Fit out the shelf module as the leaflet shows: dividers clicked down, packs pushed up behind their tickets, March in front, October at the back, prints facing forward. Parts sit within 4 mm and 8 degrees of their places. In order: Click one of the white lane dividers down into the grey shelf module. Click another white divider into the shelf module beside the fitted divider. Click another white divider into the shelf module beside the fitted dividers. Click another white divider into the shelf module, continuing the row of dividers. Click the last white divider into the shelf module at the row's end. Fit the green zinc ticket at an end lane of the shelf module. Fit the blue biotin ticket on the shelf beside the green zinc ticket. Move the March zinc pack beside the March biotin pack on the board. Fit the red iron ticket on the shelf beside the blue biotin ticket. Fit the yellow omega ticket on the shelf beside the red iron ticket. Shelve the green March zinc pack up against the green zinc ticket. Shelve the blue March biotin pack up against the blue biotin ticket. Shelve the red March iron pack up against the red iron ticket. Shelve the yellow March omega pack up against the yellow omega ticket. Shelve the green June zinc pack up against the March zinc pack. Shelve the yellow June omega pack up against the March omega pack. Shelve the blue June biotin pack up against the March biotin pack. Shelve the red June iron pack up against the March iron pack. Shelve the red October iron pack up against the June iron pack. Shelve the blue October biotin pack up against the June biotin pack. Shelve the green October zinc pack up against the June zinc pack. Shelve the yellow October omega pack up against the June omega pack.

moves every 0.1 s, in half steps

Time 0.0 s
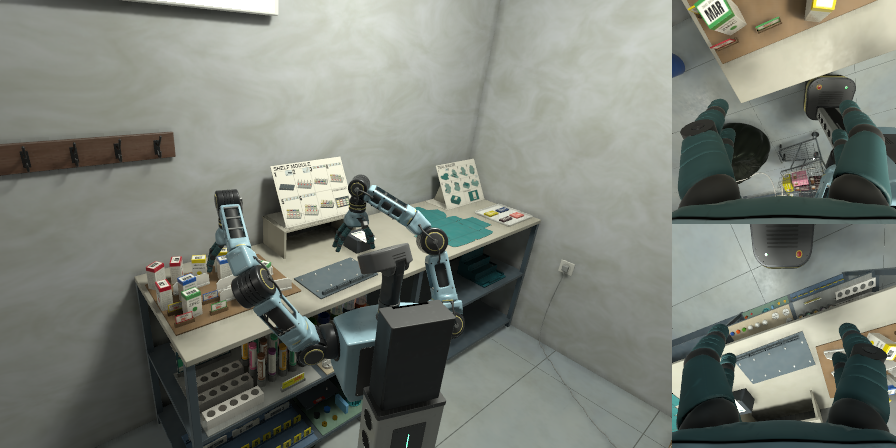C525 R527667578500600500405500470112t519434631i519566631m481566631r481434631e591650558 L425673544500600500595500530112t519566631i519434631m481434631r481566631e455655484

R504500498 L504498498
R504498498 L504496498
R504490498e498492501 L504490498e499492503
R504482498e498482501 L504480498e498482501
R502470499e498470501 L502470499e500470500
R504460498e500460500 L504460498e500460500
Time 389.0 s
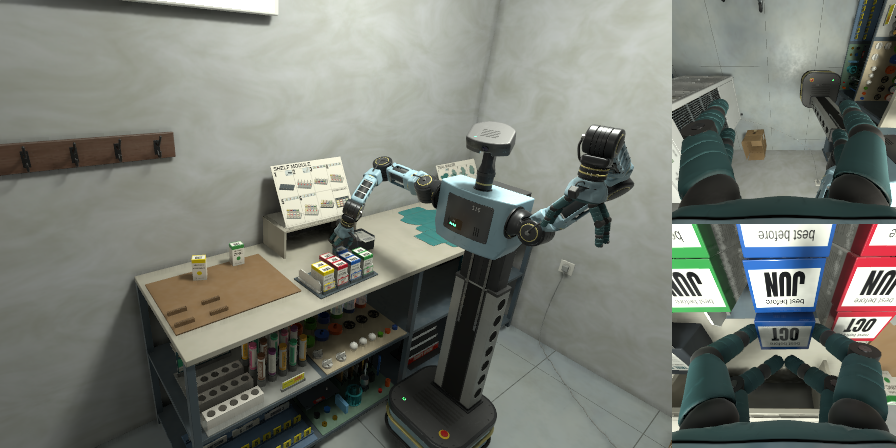C525 R518714663480595524424500435049t519468631i519534631m481508625r481492625e566633711 L653599479500600500439500580112t519566631i519434631m481434631r481566631e700581528

R504518498
R502510499
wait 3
R503500501t500509498i500486497
Rt500499500i500499500
Rt500498500i500502500m500502500r500498500
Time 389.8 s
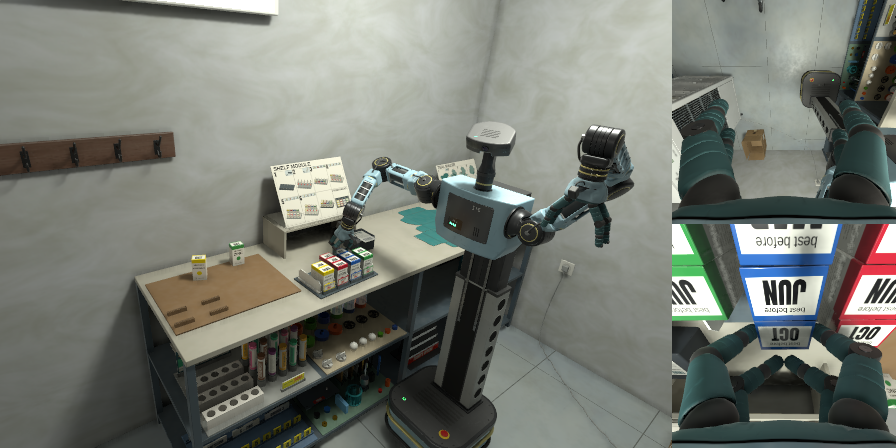C525 R518716663480595524424500435051t519468631i519534631m481508625r481492625e565634710 L653599479500600500439500580112t519566631i519434631m481434631r481566631e700581528

Rt500496500i500504500m500504501r500496501
Rt500490500i500510500m500519504r500481504
Rt500489500i500511500m500525505r500475505
Rt500495500i500505500m500524504r500476504
Rt500502501i500501500m500516503r500484503
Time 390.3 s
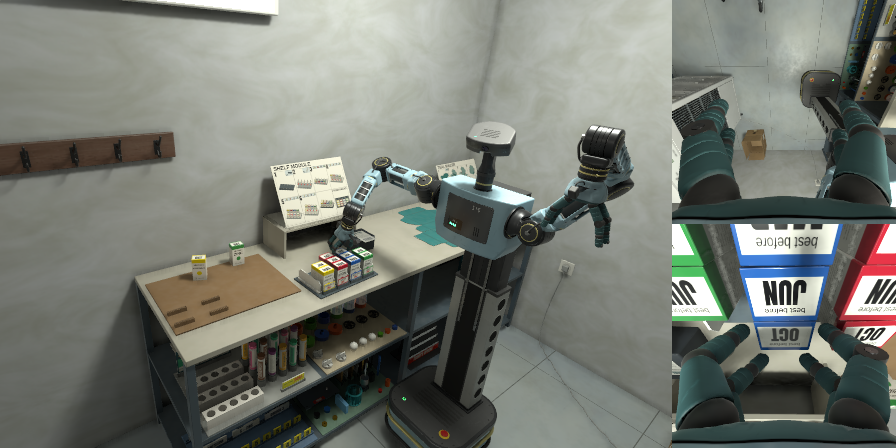C525 R518716663480595524424500435072t519456631i519544631m481529630r481471630e565634710 L653599479500600500439500580112t519566631i519434631m481434631r481566631e700581528

Rt500504500i500498500m500509501r500491501
Rt500503500m500505501r500495501
R502494499m500503500r500497500
R503484501
R503474501
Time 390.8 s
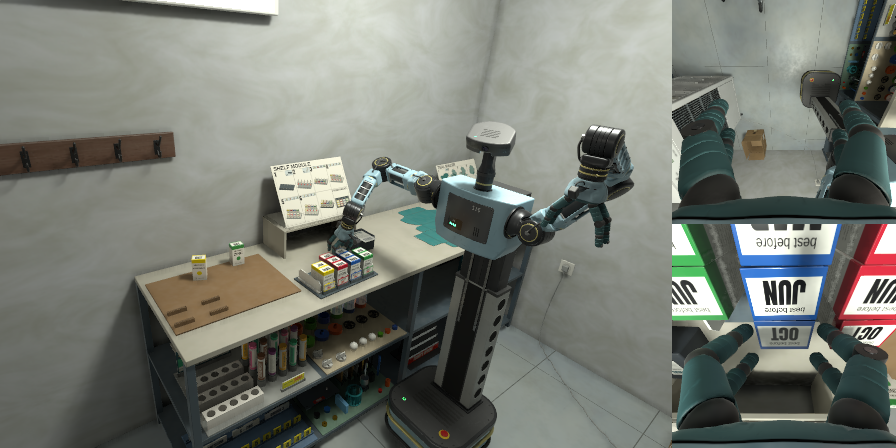C525 R518715663480595524424500435066t519461631i519542631m481538631r481462631e565634711 L653599479500600500439500580112t519566631i519434631m481434631r481566631e700581528

R503470501m500501500r500499500
R502474499
Ri500497500
R501492502
hold
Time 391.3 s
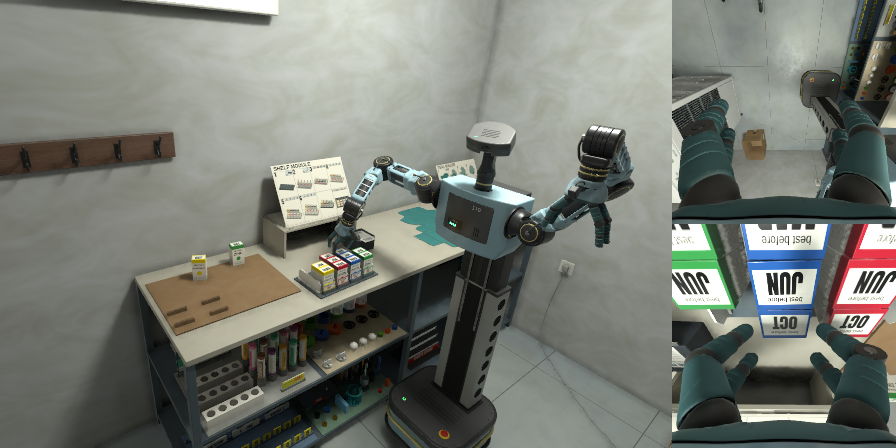C525 R518711663480595524424500435064t519461631i519541631m481539631r481461631e566633711 L653599479500600500439500580112t519566631i519434631m481434631r481566631e700581528

hold
hold
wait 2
R500478500500504500500t500490500i500509500m500510500r500490500
R500460500500516500500
R501458502500546500500t500492500
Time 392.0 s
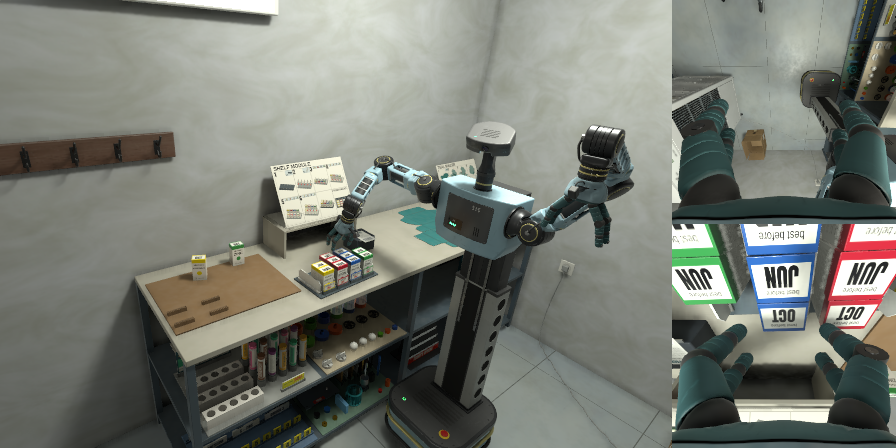C525 R518707663481595525421500439078t519452631i519546631m481546631r481454631e567632711 L653599479500600500439500580112t519566631i519434631m481434631r481566631e700581528

R502470505500578500500
R501484506500602500500i500502500
R501494506500614500500
R500498509500618500500
R502498510500618500500
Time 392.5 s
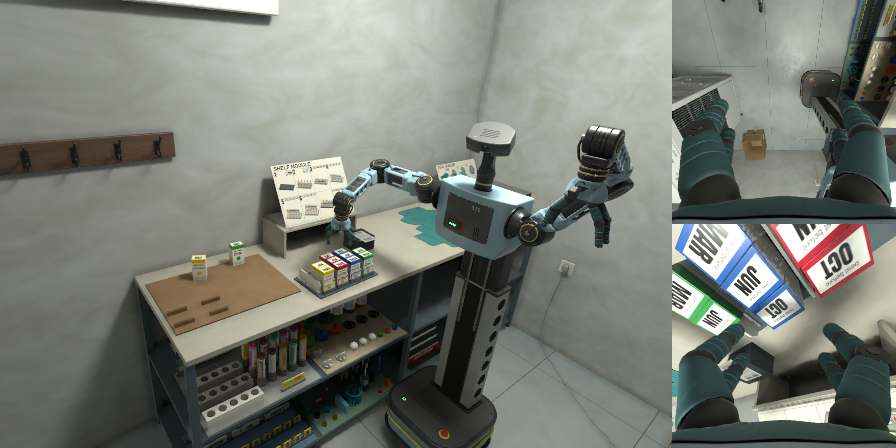C525 R518705664502595531400500507081t519451631i519549631m481549631r481451631e562635708 L653599479500600500439500580112t519566631i519434631m481434631r481566631e700581528

R502498510500618500500
R502498510500618500500
R502500510500618500500
R502500510500618500500
R503500512502618499500
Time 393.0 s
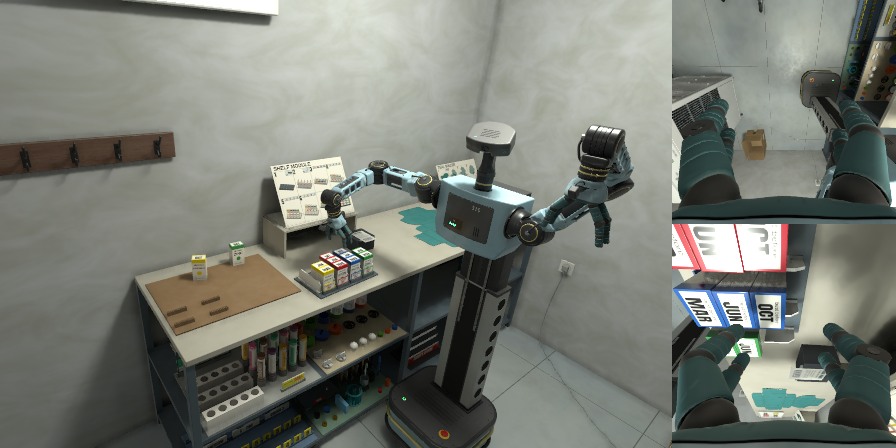C525 R518705666525595518439501579082t519451631i519549631m481549631r481451631e560637706 L653599479500600500439500580112t519566631i519434631m481434631r481566631e700581528

R503498512502620499500
R504498514500620500500
R504498514500620500500e529488524
R506498513500618500500e537486529
R505498511500618500500e542486530
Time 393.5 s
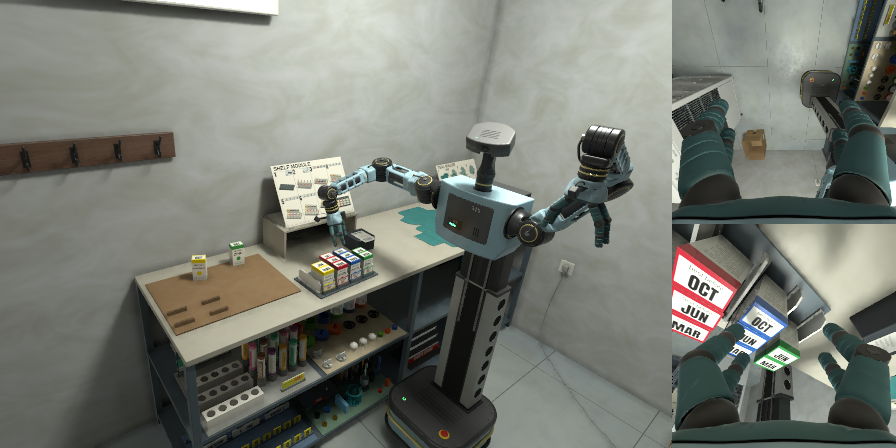C525 R519704668531595494519500598082t519451631i519549631m481549631r481451631e564634710 L653599480500600500439500580112t519566631i519434631m481434631r481566631e700581528

R505498511500616500500
R507500510500612500500
R506498508500594500500
R505498506500572500500
R504498505500542500500
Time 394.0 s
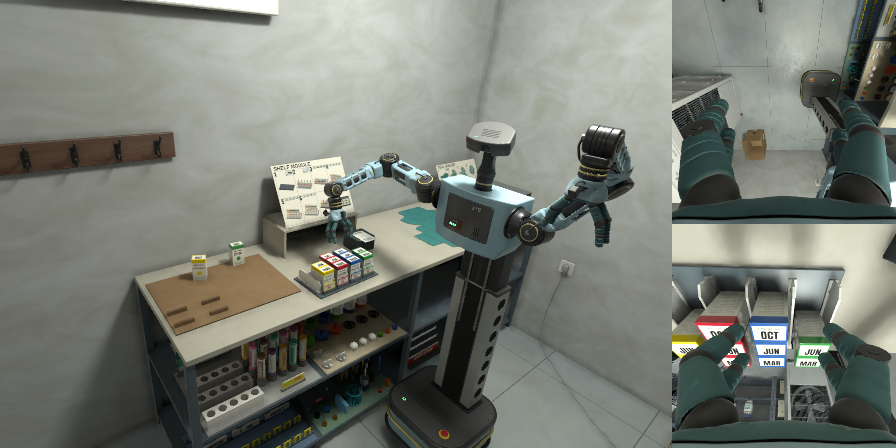C525 R519704669520595476577500564082t519451631i519549631m481549631r481451631e573630715 L653599480500600500439500580112t519566631i519434631m481434631r481566631e700581528

hold
hold
R502498499500502500500
hold
hold
hold
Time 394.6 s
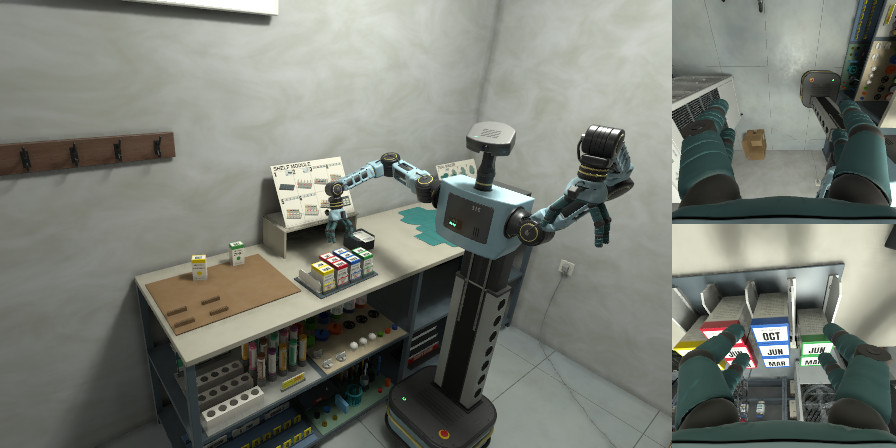C525 R519704669519595475580500560082t519451631i519549631m481549631r481451631e574629716 L653599479500600500439500580112t519566631i519434631m481434631r481566631e700581528

B501500500
B507500500
B515500500
B524500500
B531500500
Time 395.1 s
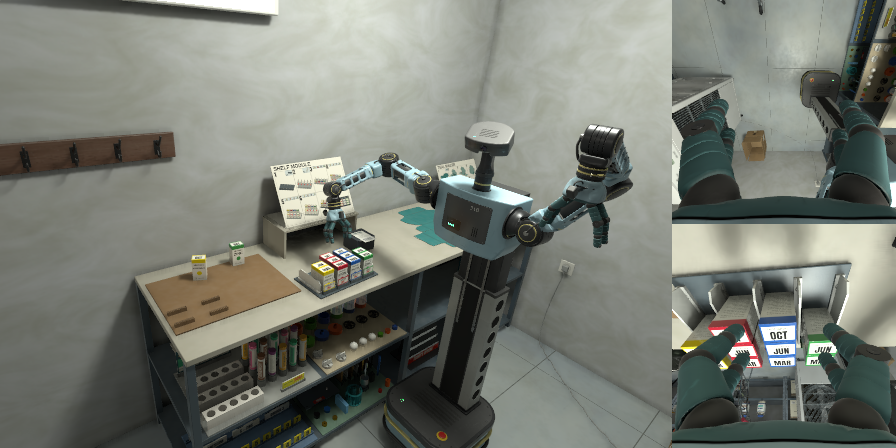C525 R516704666518595475580500560082t519451631i519549631m481549631r481451631e570629712 L650599477499600500439500580112t519566631i519434631m481434631r481566631e696581525

B538500500
B545500500
B551500500
B555500500
B558500500
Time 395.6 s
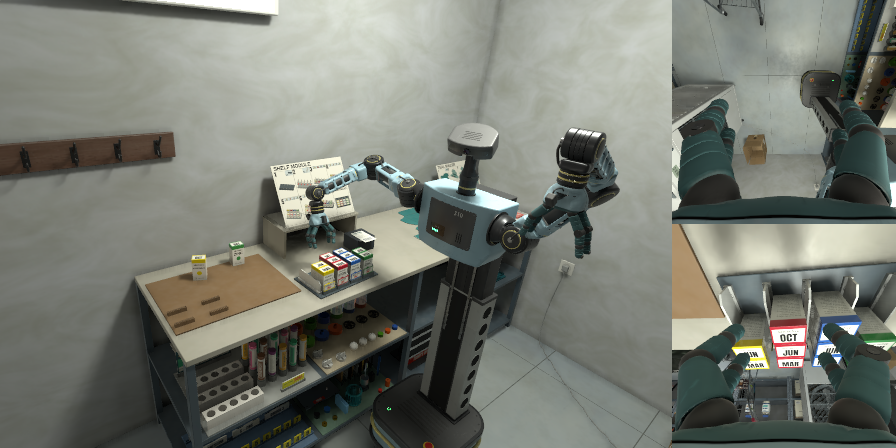C525 R496704651518595475580500560082t519451631i519549631m481549631r481451631e551629698 L630599462500600500439500580112t519566631i519434631m481434631r481566631e677581510

R500500500 B561499500
B563499500
B563500500
B563500500
B561500501
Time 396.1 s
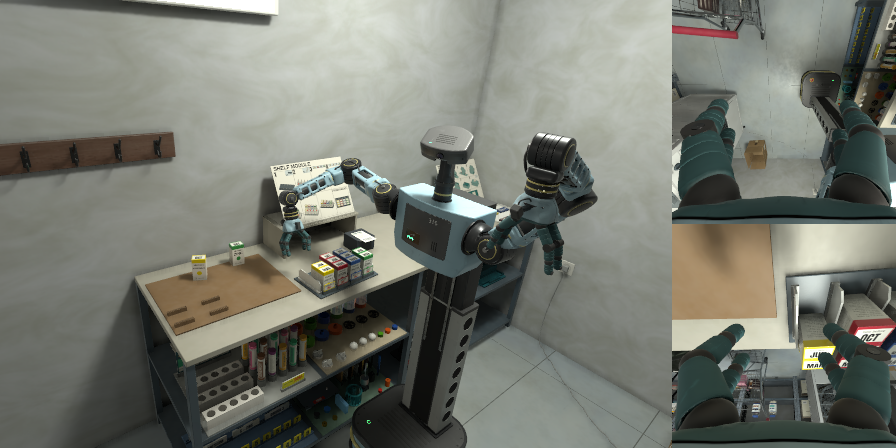C525 R470705632519595475580500560082t519451631i519549631m481549631r481451631e525629678 L604599442500600500439500580112t519566631i519434631m481434631r481566631e651581490

B558500501
B554500500
B549500500
B543500500
B537500500
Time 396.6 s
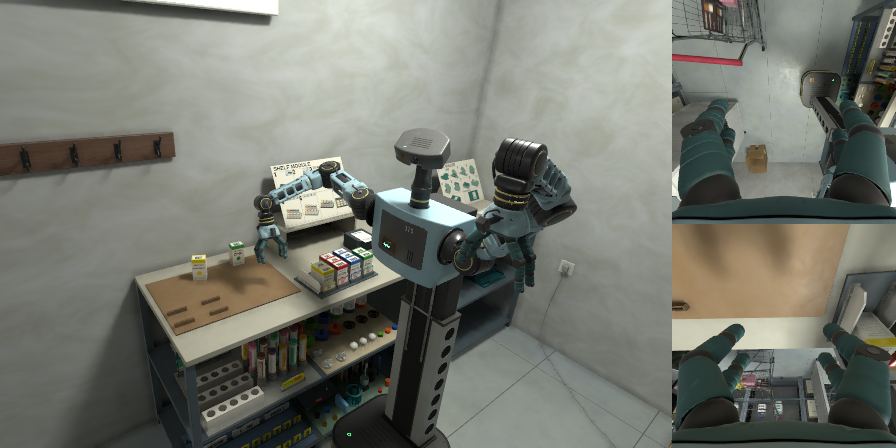C525 R448705615519595475580500560082t519451631i519549631m481549631r481451631e503629662 L582599425500600500439500579112t519566631i519434631m481434631r481566631e629581474

B530500500
B522500500
B514500500
hold
hold
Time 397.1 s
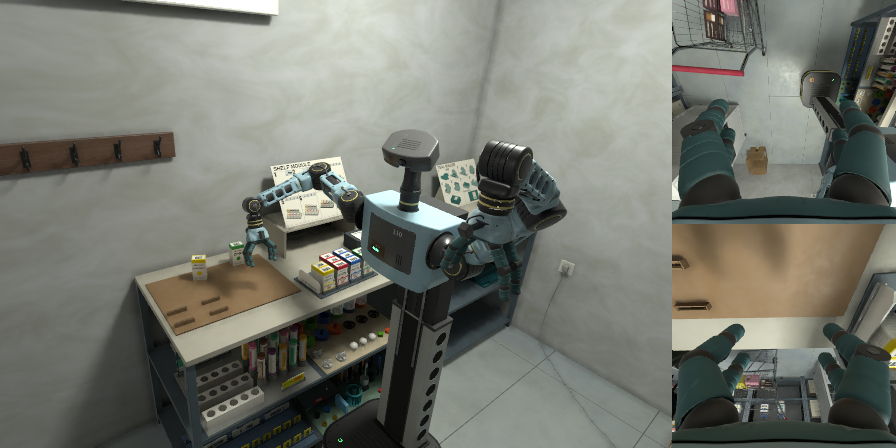C525 R440704608519595475580500560082t519451631i519549631m481549631r481451631e495629655 L574599419500600500439500579112t519566631i519434631m481434631r481566631e621581468

hold
R496498511500516500500 B500500500
R484500523500536500500
R472500541500566500500
R465500559500588500500
